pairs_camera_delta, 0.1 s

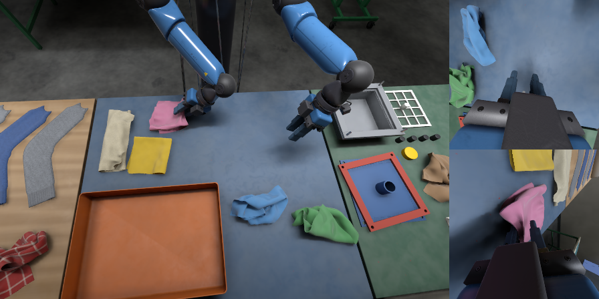R -171 -143 776, -76 27 59, -65 -28 -71, 26. L 220 -55 647, -40 52 76, 0 -82 57, 30. Base. Camera 704, 6 -39 -92

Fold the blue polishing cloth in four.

R: position x=+16 y=+0 z=-2 | L: position x=+0 y=+0 z=+0 | base forward=+0 left=+0 turn_left=+0.0
